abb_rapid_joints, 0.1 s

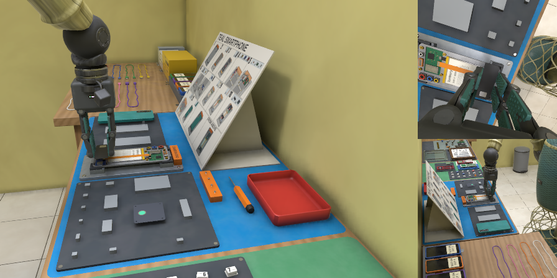R joints 154 -1 35 116 -21 -43 142, 576 59 55, 1 -2 -100, -100 6 -1, 28. Torso joints 419. Camera 603 -649 359, 28 88 -39, 96 -29 2
MoveAbsJ [153.8,-1.5,34.6,116.2,-21.4,-43.1,141.6], vmax, fine, tool0;
g_MoveTo 28.3;
Set_torso [419.2];

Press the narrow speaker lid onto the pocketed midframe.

MoveAbsJ [153.2,-2.1,34.9,116.4,-21.2,-42.1,142.1], vmax, fine, tool0;
g_MoveTo 24.6;
